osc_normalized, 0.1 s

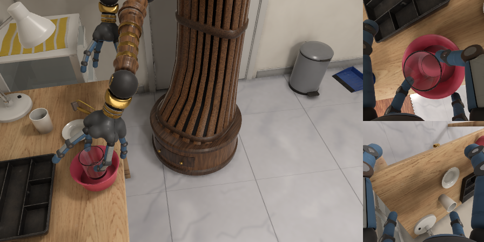R 508 -135 148, 45 21 -87, 88 -27 39, 195, tips 0 -110 179, 109 0 179, 0 109 179, -109 0 179. L 856 115 112, 48 -22 -85, -41 -91 0, 70, tips 0 45 178, 116 0 177, 0 -45 178, -116 0 177. Camera 1174 679 897, -57 -38 -73, -56 83 0

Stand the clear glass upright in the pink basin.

[-0.001, -0.003, 0.001, 0.000, 0.000, 0.000, -1.00, 0.000, 0.000, 0.000, 0.000, 0.000, 0.000, 0.000, 0.000, 0.000, 0.000, 0.000, 0.000, 0.002, 0.007, -0.042, 0.000, 0.000, 0.000, 0.44, 0.000, 0.000, 0.000, 0.000, 0.000, 0.000, 0.000, 0.000, 0.000, 0.000, 0.000, 0.000]
